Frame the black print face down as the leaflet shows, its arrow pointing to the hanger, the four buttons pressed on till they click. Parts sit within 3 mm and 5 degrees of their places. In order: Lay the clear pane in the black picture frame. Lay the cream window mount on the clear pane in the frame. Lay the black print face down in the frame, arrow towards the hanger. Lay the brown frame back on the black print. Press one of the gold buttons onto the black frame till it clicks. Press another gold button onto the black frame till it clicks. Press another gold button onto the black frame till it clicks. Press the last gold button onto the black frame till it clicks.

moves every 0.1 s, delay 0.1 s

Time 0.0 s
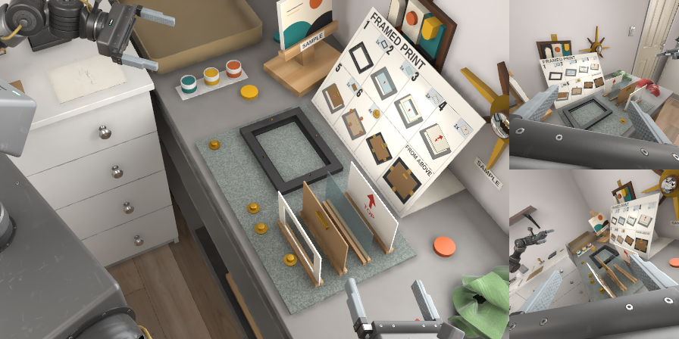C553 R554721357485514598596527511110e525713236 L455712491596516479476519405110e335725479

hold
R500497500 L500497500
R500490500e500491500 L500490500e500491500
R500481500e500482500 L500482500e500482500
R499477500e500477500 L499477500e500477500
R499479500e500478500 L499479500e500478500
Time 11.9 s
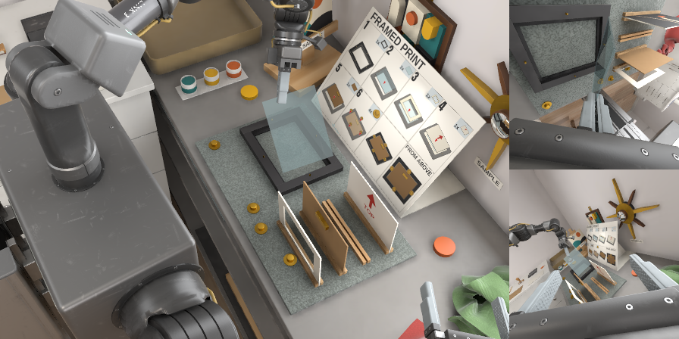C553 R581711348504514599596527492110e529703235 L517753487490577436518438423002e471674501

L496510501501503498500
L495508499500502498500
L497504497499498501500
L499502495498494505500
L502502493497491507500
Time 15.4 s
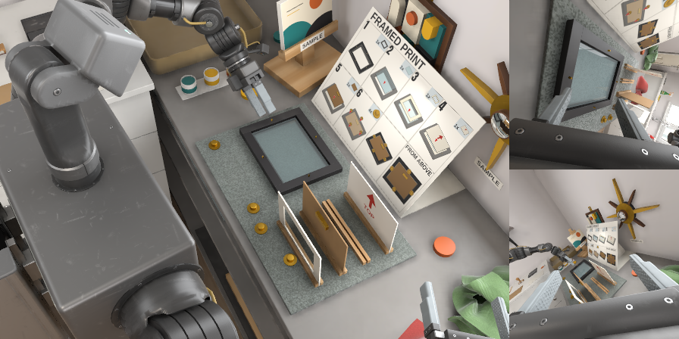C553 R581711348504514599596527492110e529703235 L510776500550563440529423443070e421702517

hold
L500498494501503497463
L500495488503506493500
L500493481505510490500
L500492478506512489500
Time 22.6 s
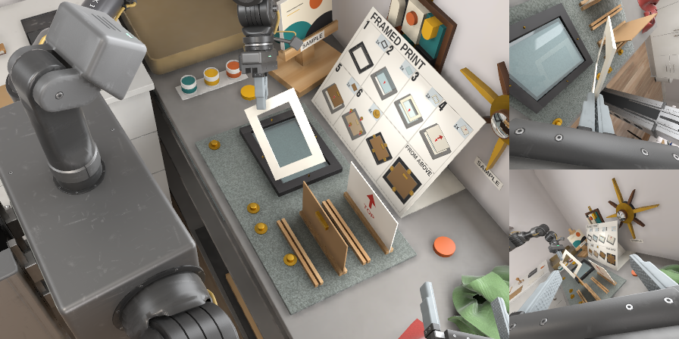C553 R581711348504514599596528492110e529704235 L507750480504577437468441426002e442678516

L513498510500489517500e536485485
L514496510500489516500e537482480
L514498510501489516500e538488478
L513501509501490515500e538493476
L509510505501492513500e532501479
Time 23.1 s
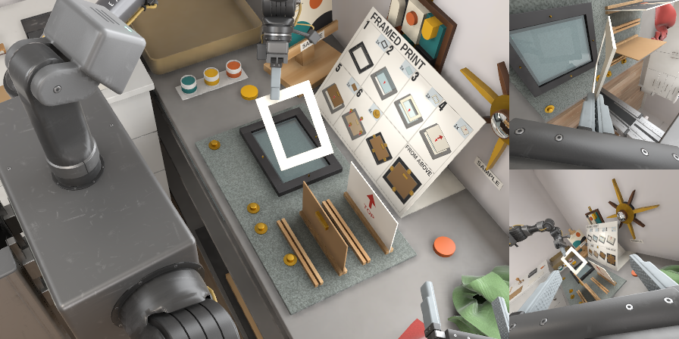C553 R581711348504514599596527492110e529703235 L515749486494577437505437423002e465671505

L507515501501495509500
L502514499
hold
L499501500500500500500
hold
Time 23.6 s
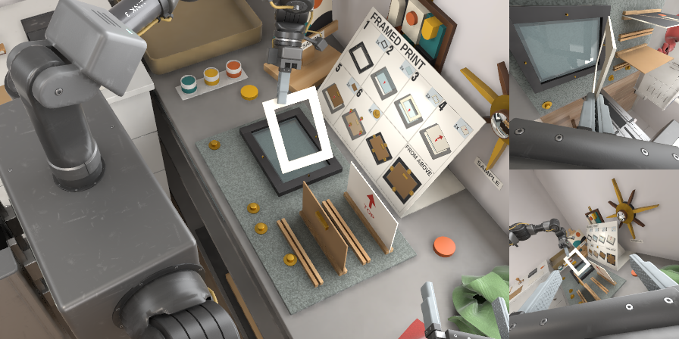C553 R581711348504514599596527492110e529703235 L517753487489577437516439423002e471673501

hold
L499502499499499501500
L497506498499498502500
L496509499499499501500
L496509500500501499500
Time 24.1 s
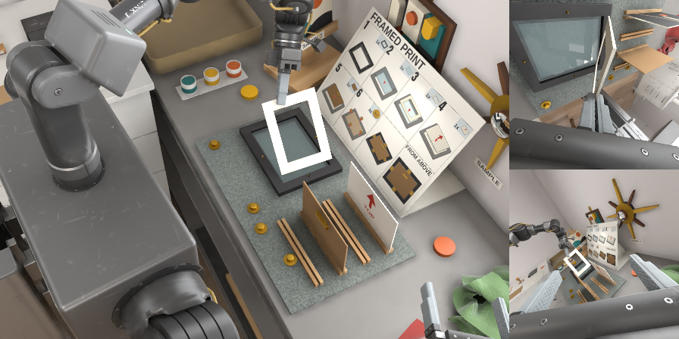C553 R581711348504514599596527492110e529703235 L516754486489576436518438423002e471674501

L497506499500500500500
L497503496499498502500
L499502494498494504500
L501503493497492506500
L502503494496492507500
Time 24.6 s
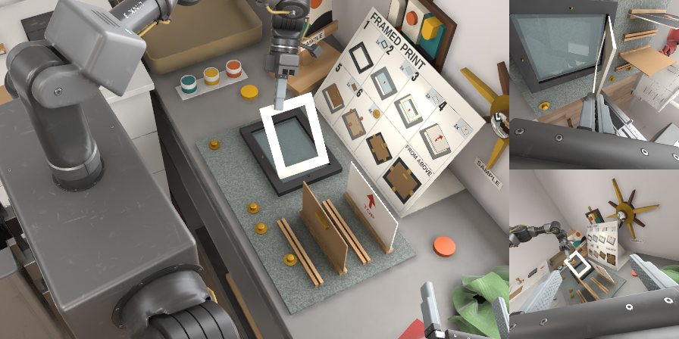C553 R581711348504514599596527492110e529703235 L515757485490575435522438425002e469676502

L502503495497494506540
L501502496498497503540
L500500498499499501540
L499499500500500500540
L499499500500500500540
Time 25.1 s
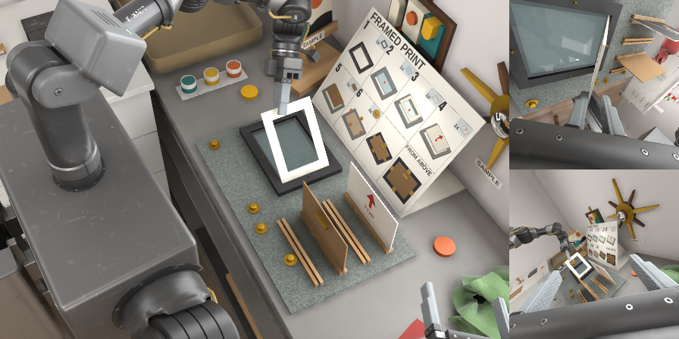C553 R581711348504514599596527492110e529703235 L516759483491572431534437430029e470680501

L500500500500500500527
hold
hold
L499501500500500499500
L498506504500496495500
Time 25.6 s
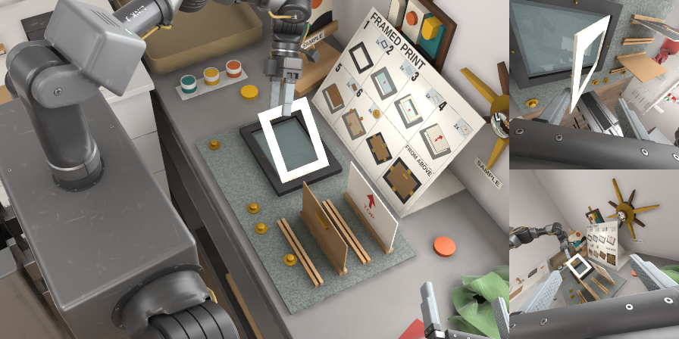C553 R581711348504514599596527492110e529703235 L516759483491572431534437430070e470679501

L497511508500492490500
L496516513500490487500
L496519515500489486500
L496523514500488486500
L497524511500488487500
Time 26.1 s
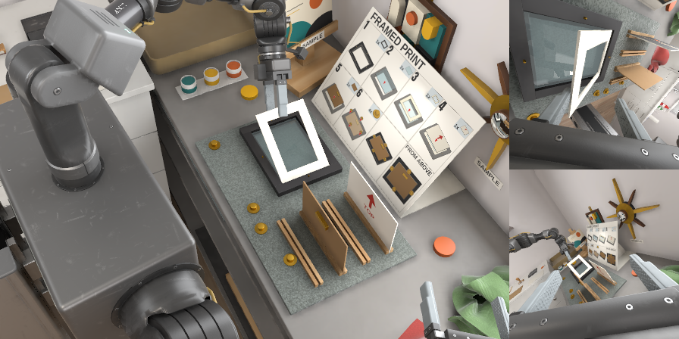C553 R581711348504514599596527492110e529703235 L515765487511572431532432434070e452688512

L498525509500488487500
L498524508500488487500
L498521507500488488500
L498517506500488488500
L497510507499492492500
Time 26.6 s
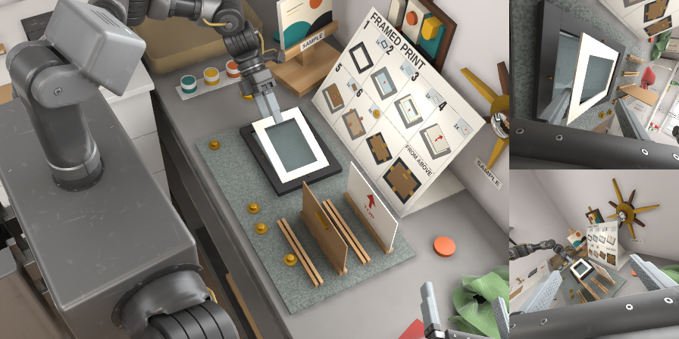C553 R581711348504514599596527492110e529703235 L514777492540566437529425440070e430701516

L495504509
L495500511
L493499512
L493493511
L493488509
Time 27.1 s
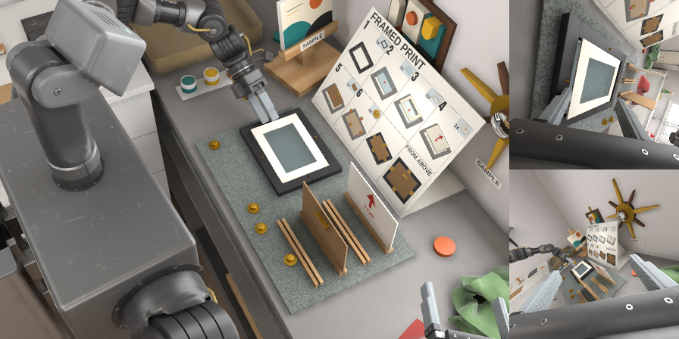C553 R581711348504514599596527492110e529703235 L511779497549563439528423442070e423704517

L496490505
hold
hold
hold
hold
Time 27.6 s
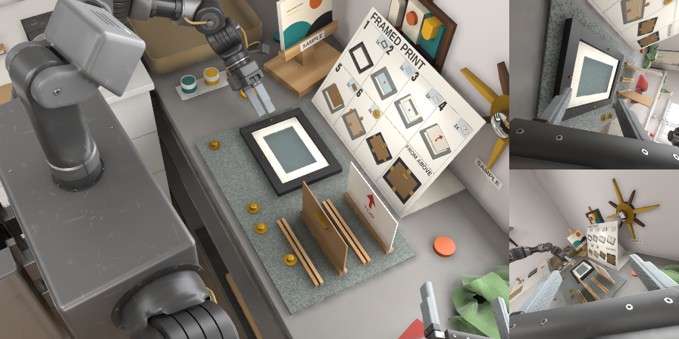C553 R581711348504514599596527492110e529703235 L510776499549563439528423442070e422702517

L505497496502503497463
L510495491504507493500
L515492486506510490500
L518491484507512488500
L520490483507513487500
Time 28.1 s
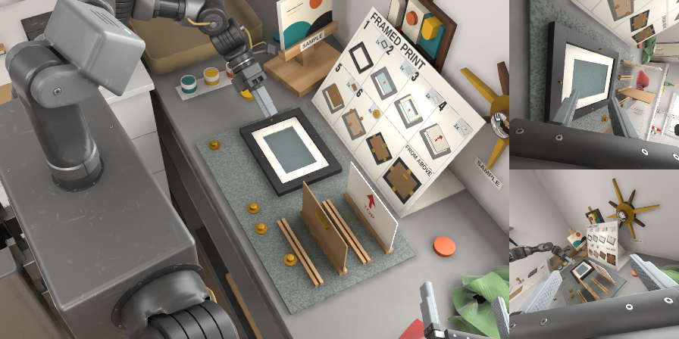C553 R581711348504514599596527492110e529703235 L514774496549562438514425436034e425702517

L519490483507514487500
L519490483507514486500
L520490483508514486500
L519491483508513487500
L519491482507513487500
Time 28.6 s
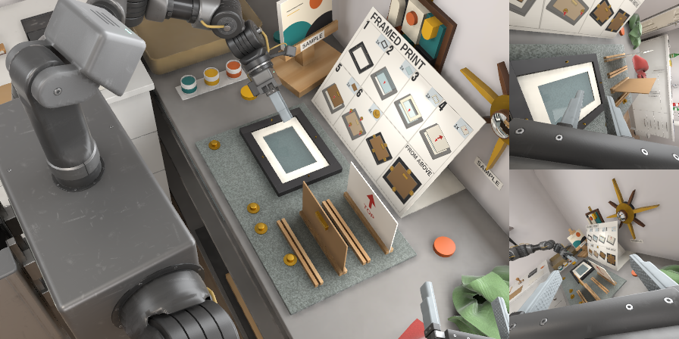C553 R581711348504514599596527492110e529703235 L523769488548559435483433428033e432701516

L519493483507514487500
L519496483507514486500
L518500484507513487500
L518503485507513487500
L518504484508514487500
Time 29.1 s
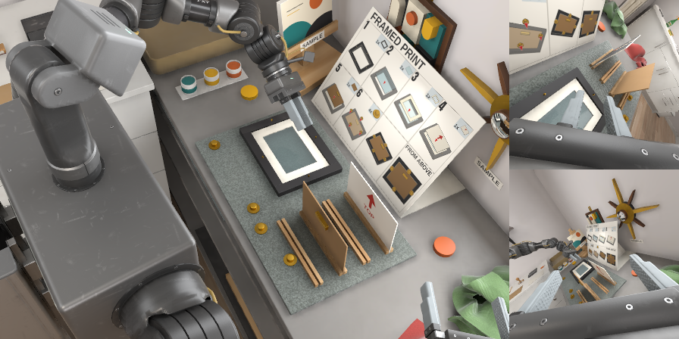C553 R581711348504514599596527492110e529703235 L533766479545556431451451428033e442700514

L518505484507514486500
L517506484507514486500
L517506485507513487500
L517505484508513487500
L517506484507513487500
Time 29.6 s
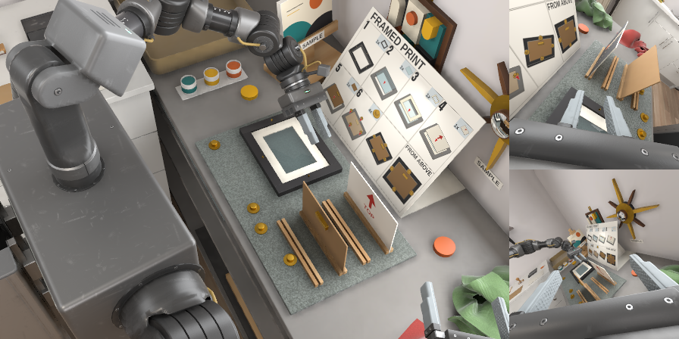C553 R581711348504514599596527492110e529703235 L542769471541555427425474439033e454700509

L518507483506513486500
L518510482503512486500
L516513480497508487500
L513516480492504490500
L509515483490501493500
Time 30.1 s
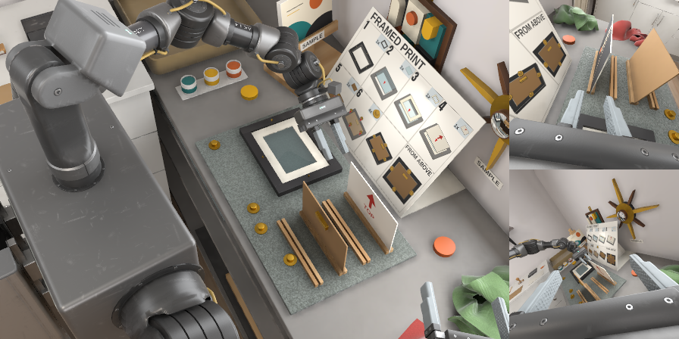C553 R581711348504514599596527492110e529703235 L551774462538551423411498455033e465704501

L506511488491500495500
L503506493494500497500
hold
hold
hold
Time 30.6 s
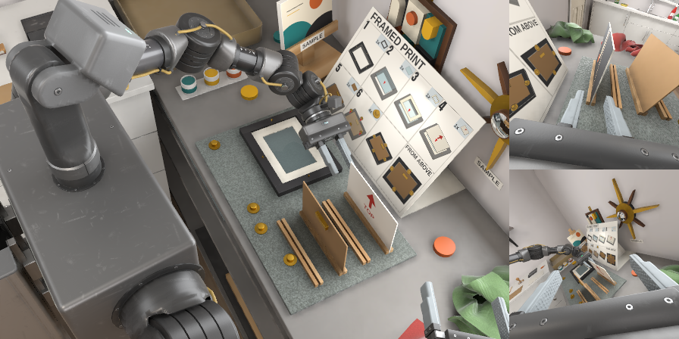C553 R581711348504514599596527492110e529703235 L554778456540538417410500456033e468715495

L503503494
L506505487
L508507482
L508507483
L507507484
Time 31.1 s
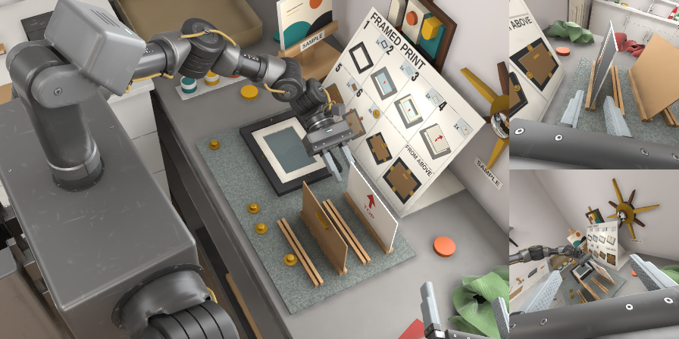C553 R581711348504514599596527492110e529703235 L557781450540538417410500456033e471717492

L505505487
L503503493
hold
L500500500
L500500500500499500467
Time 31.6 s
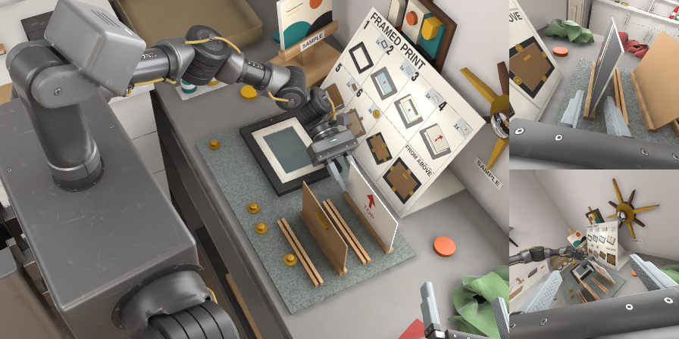C553 R581711348504514599596527492110e529703235 L558782447540538417410500456033e472718490

hold
hold
hold
hold
hold
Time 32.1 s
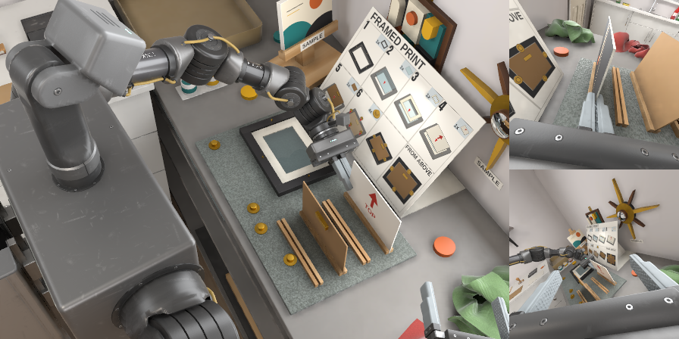C553 R581711348504514599596527492110e529703235 L559782447541538417410500455001e472718490

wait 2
L499486501
L497473505501500501500
L490467519503500505500
L482470533505499510500
L476473543506498513500
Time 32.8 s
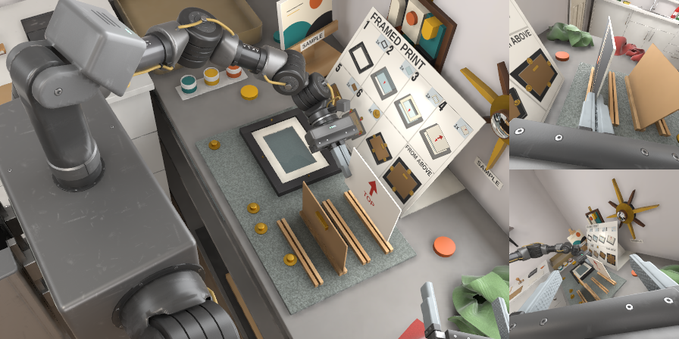C553 R581711348504514599596527492110e529703235 L555771454539544419411495455001e467708499

L474475547507498514500
L473476549507498515500
L474477548507498515500
L473477548508498515500
L473477547508498516500
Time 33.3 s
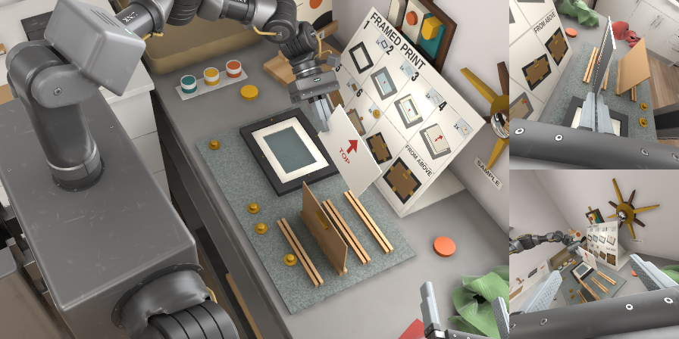C553 R581711348504514599596527492110e529703235 L543760475530560426416481450001e462691506

L476480538506496517500
L479484527504493518500
L483490514502491518500
L486494505501490518500
L488497500500489517500
